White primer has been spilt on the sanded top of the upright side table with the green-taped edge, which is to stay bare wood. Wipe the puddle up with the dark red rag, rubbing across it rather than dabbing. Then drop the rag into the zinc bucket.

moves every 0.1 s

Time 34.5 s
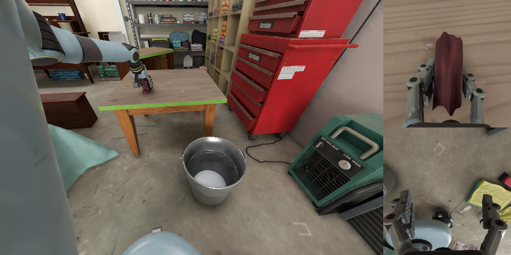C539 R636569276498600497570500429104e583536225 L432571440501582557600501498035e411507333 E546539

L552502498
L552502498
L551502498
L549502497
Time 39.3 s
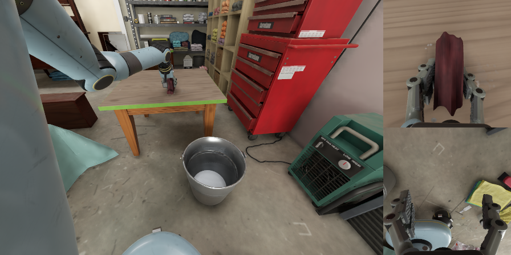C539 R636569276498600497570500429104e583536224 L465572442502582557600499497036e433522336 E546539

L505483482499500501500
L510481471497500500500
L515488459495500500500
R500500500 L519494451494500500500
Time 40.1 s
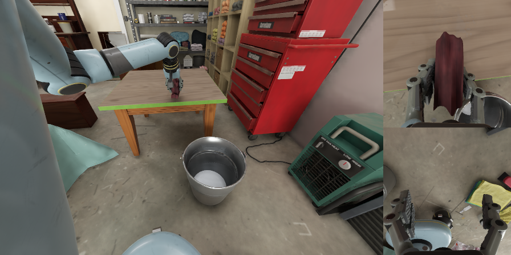C539 R636569276498600497570500429104e583536224 L478566410501588548600501497035e420522328 E546539

L522502446492500500500
R500499499 L523504447492501500500
L525508449493501500500
L527512450493500500500
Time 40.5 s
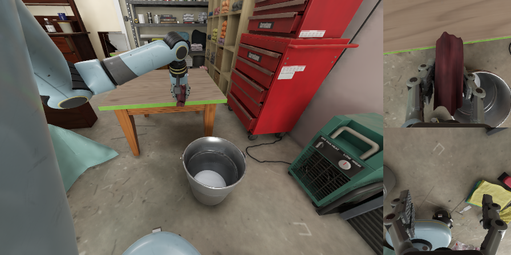C539 R636569276498600497570500429104e583536224 L487568390501592539600501496035e423530322 E546539

L528517452492500500500
L529521455492500501500
L530525458493500501500
L530528460493500500500
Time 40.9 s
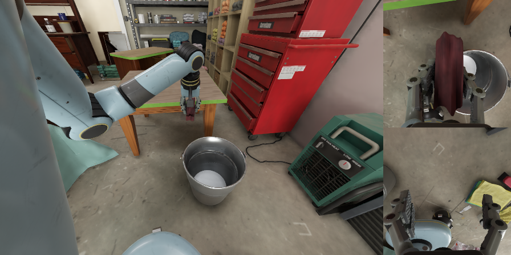C539 R636569276498600497570500429104e583536224 L499576372500595530600501496035e437545310 E546539

L530532463493500500500
L530535466493500500500
L530537469494500500500
L528538470494500500500
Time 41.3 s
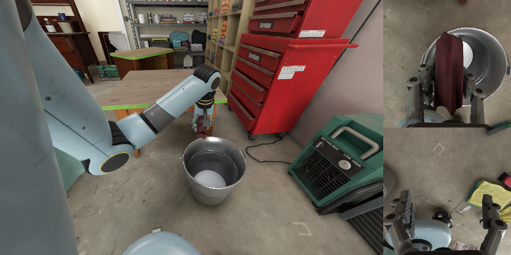C539 R636569276498600497570500429104e583536224 L511590358500598521600501496035e454553294 E546539

L525541473494500500500
L521544477495500500500
L516546483497500500500
L513547487
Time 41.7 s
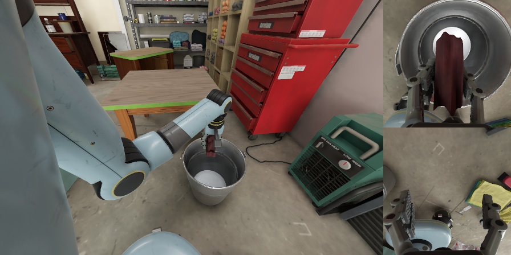C539 R636569276498600497570500429104e583536224 L520608348499599514600502496035e464555285 E546539

L509548491
L506549494
L504547496
L503543497
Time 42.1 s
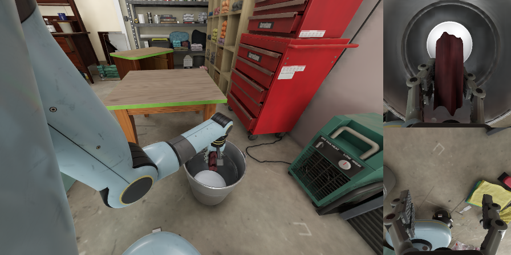C539 R636569276498600497570500429104e583536224 L523628345499599513600502496035e468555283 E546539

L501532498
L500520499
L500508501
hold
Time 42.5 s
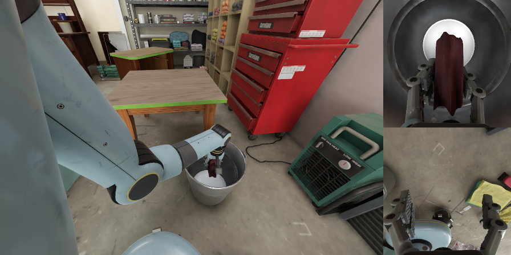C539 R636569276498600497570500429104e583536224 L523638344499599514600502496035e470555284 E546539

hold
hold
hold
L500500500500500500540
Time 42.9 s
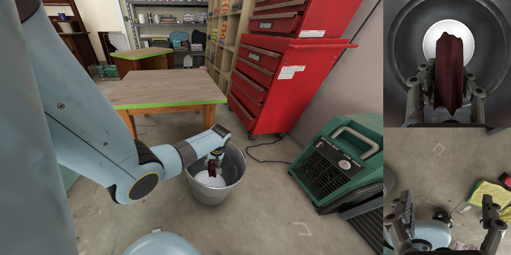C539 R636569276498600497570500429104e583536224 L523638345499599514600501496035e470555284 E546539

hold
hold
hold
hold
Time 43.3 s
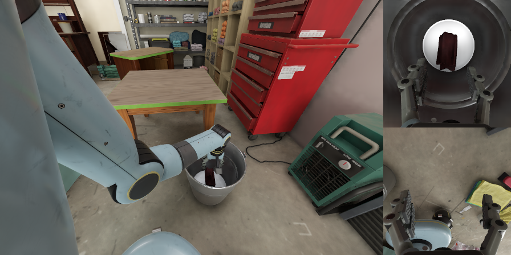C539 R636569276498600497570500429104e583536224 L523638345499599514600501496073e471555284 E546539

hold
L500497500500500500528
L500492500
L500483500
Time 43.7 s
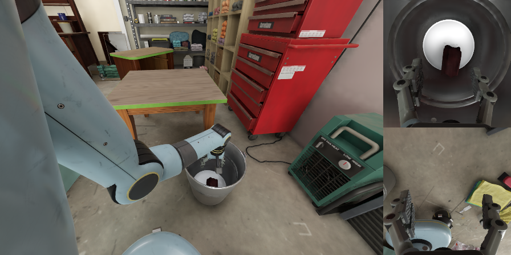C539 R636569276498600497570500429104e583536224 L523637345499599514600501496083e470555283 E546539

L499474500
L499464500
L499456500
L500454500
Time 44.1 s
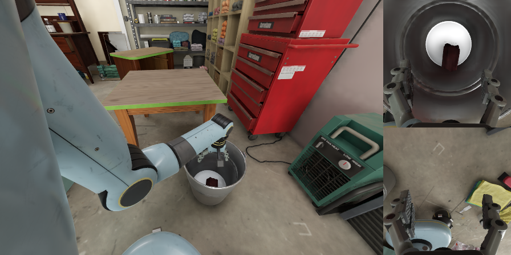C539 R636569276498600497570500429104e583536224 L523624345499599514600501496104e467555281 E546539

L500458500
L499467500
L499478500
L499488500
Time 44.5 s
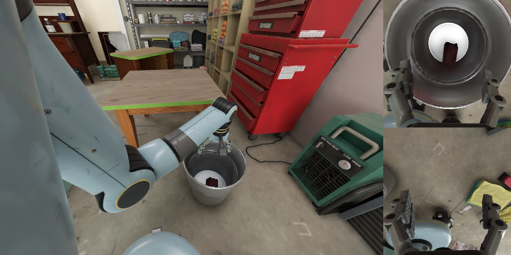C539 R636569276498600497570500429104e583536224 L523610345499599514600501496104e467555281 E546539

L500495500
L500498500
hold
hold
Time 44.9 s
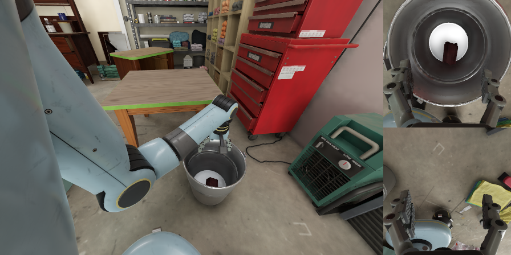C539 R636569276498600497570500429104e583536224 L523609345499599514600501496104e467555281 E546539

hold
hold
hold
hold
